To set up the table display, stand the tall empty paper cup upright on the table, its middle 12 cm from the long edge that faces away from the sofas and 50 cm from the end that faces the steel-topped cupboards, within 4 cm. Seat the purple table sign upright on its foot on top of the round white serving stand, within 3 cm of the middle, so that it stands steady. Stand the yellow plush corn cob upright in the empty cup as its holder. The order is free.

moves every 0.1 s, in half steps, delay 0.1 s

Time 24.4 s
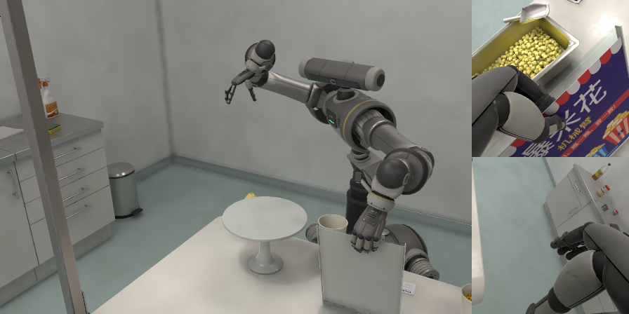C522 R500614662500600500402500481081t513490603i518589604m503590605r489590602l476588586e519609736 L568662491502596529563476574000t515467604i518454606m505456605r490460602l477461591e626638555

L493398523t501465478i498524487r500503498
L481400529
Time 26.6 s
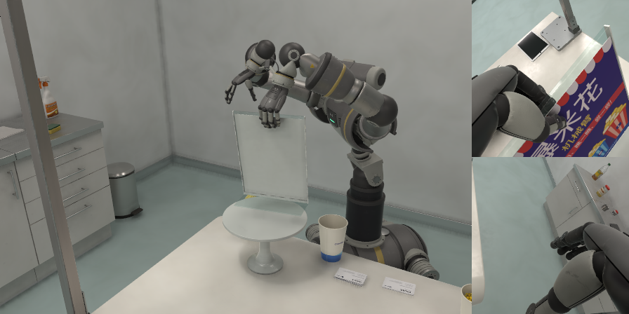C522 R500615662500600500402500481081t513490603i518589604m503590605r489590602l476588586e519609737 L515606566503596529565476572000t516467604i517454606m504457605r490461601l477461591e598599566

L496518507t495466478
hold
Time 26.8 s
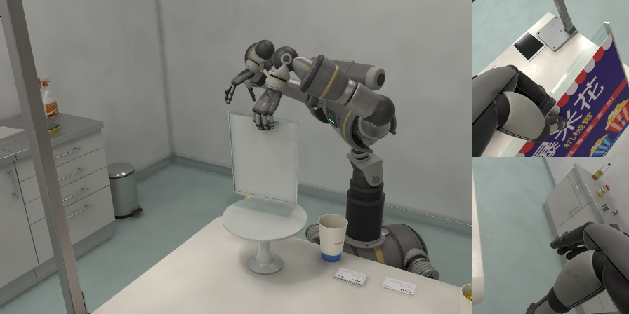C522 R500614662500600500402500481081t513490603i518589604m503590605r489590602l476588586e519609736 L513609569503596529565476572000t516467604i517454606m505457605r490461602l477461591e597600566

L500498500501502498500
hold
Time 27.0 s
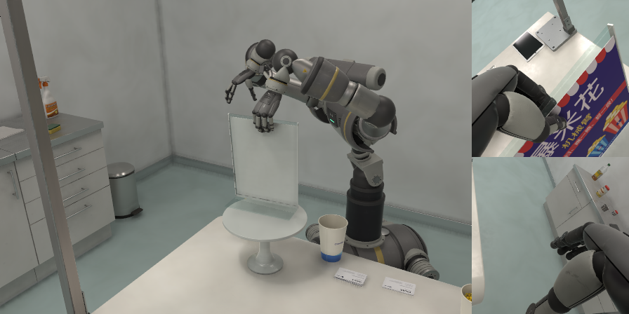C522 R500614662500600500402500481081t513490603i518589604m503590605r489590602l476588586e519609737 L513610569503596529565476572000t516467604i517454606m505457605r490461602l477461591e597600566

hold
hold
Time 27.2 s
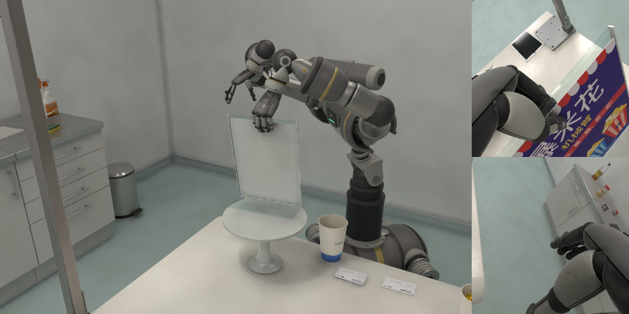C522 R500614662500600500402500481081t513490603i518589604m503590605r489590602l476588586e519609737 L513610569504596529565475572000t516467604i517454606m505457605r490461602l477461591e597600566

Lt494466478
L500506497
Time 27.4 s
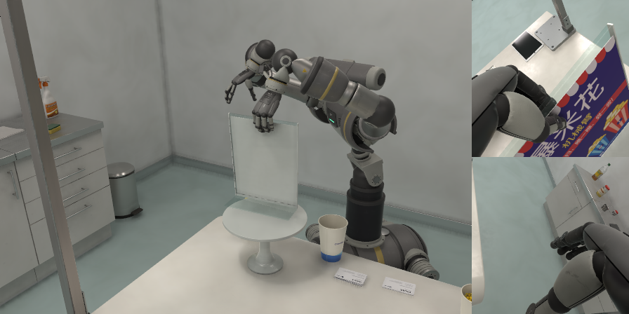C522 R500614662500600500402500481081t513490603i518589604m503590605r489590602l476588586e519609737 L513610569504596529565476572000t516467604i517454606m505457605r490461602l477461591e597600566

L502518491
L500524482
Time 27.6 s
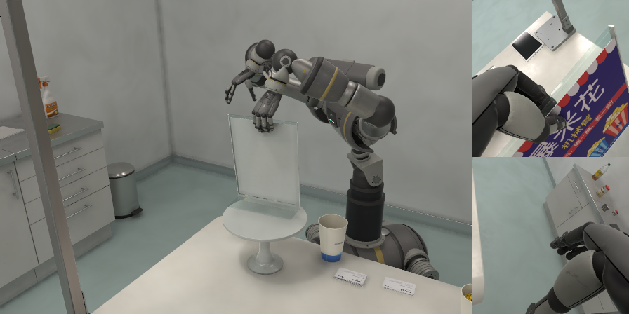C522 R500614662500600500402500481081t513490603i518589604m503590605r489590602l476588586e519609737 L513611569504596529565476572000t515467604i517454606m505457605r490461602l477461591e597600566

L494524476
L487518476
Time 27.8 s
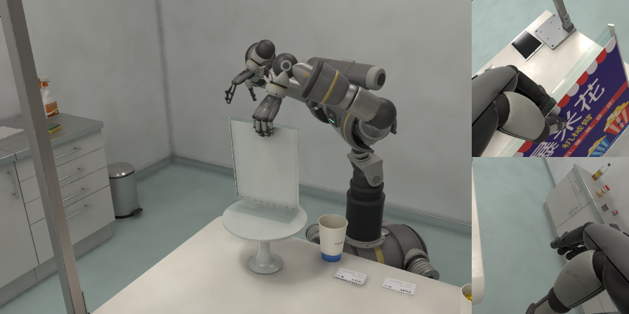C522 R500614662500600500402500481081t513490603i518589604m503590605r489590602l476588586e519609737 L513614567504596529565476572000t515467604i517454606m505457605r490460602l477461591e598602565

L482514474
L486508480
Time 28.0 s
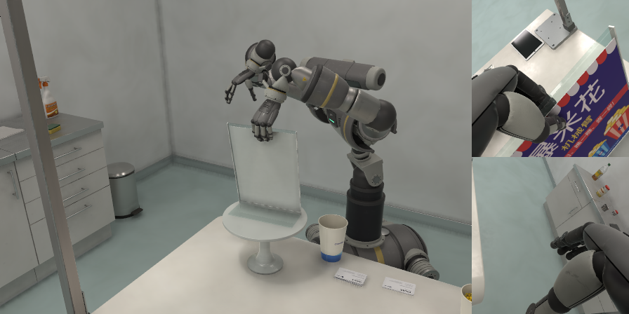C522 R500614662500600500402500481081t513490603i518589604m503590605r489590602l476588586e519609737 L511616564504595529565475572000t515467604i517454606m505457605r490460602l477461591e597603564

hold
hold
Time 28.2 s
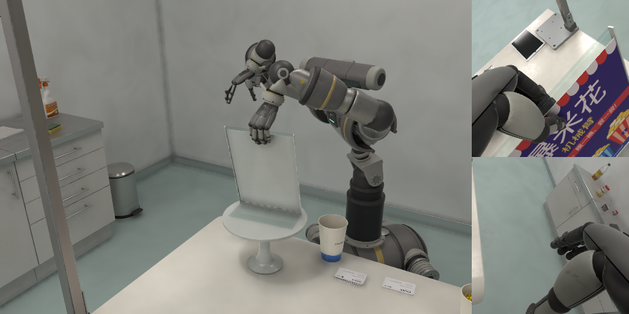C522 R500614662500600500402500481081t513490603i518589604m503590605r489590602l476588586e519609736 L510617562504595529565475572000t515467604i517454606m505457605r490460602l477461591e596603565

hold
hold
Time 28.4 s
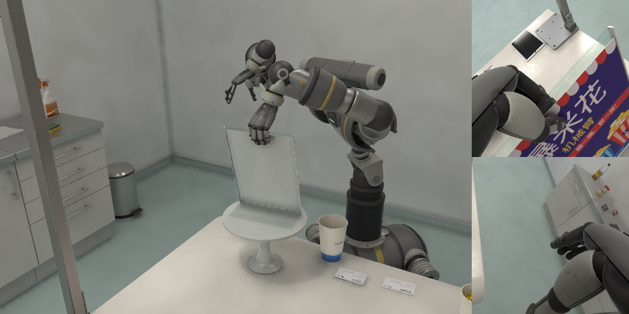C522 R500614662500600500402500481081t513490603i518589604m503590605r489590602l476588586e519609736 L510617561504595529565475572000t515467604i517454606m505457605r490460602l477461591e596603565

L500502500t497482492i499513495m499505498r500502499
Lt499500500i500501500m500501500r500501500
Lt500501500i500499500m500499500r500499500l500499500
hold
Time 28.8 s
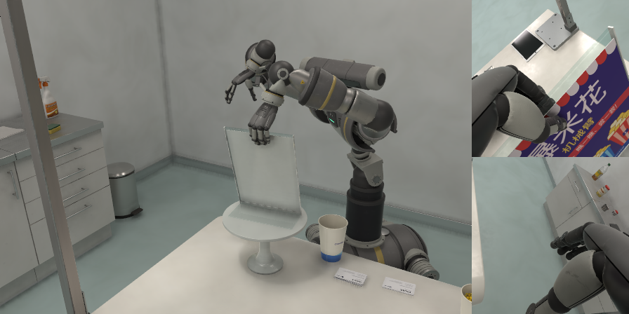C522 R500614662500600500402500481081t513490603i518589604m503590605r489590602l476588586e519609737 L510617561504596529565475571001t516469604i517453606m504456606r490460602l477461591e596603565

Lt499500499i500499499m501499499r500498500l500498500
Li500499500m501499500r500498500l500498500
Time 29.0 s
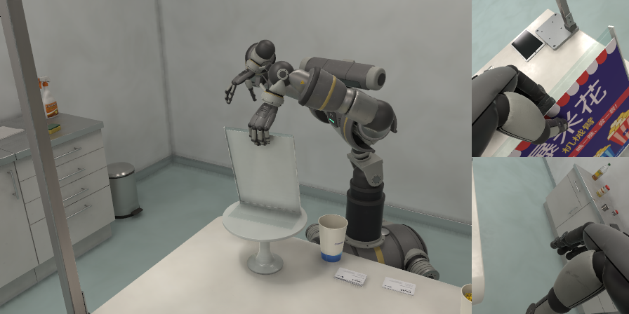C522 R500614662500600500402500481081t513490603i518589604m503590605r489590602l476588586e519609736 L510617561504595530565475571003t516470604i517452606m505455605r490459602l478460591e596603565

Lt499504500i500495500m501494500r500495500l499494500
Lt498508500i501491499m500489500r500491500l498488501
Lt497512500i501490499r500488500l499485501
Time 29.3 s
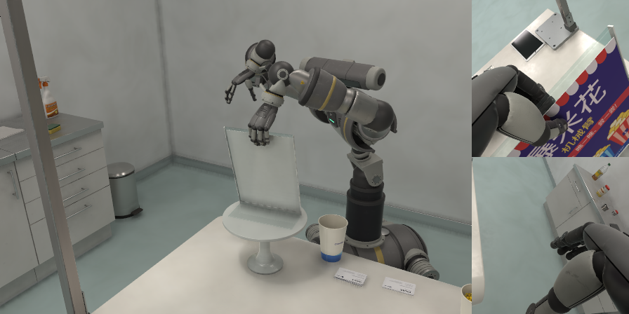C522 R500614662500600500402500481081t513490603i518589604m503590605r489590602l476588586e519609737 L510617562504595530565475571006t516470604i517451606m506454605r490457602l477458591e596603565

Lt498509500i500492500m498490500r500486500l500485500
Lt499504500r500491500
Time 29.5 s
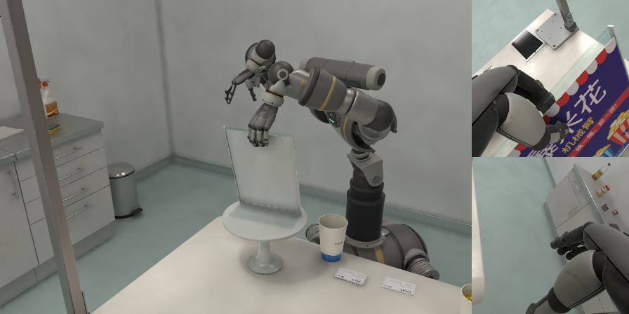C522 R500614662500600500402500481081t513490603i518589604m503590605r489590602l476588586e519609737 L510617561504595530565475572019t514477604i518444605m505446605r490450602l476449592e596603565

Lr500494500l501494499
hold
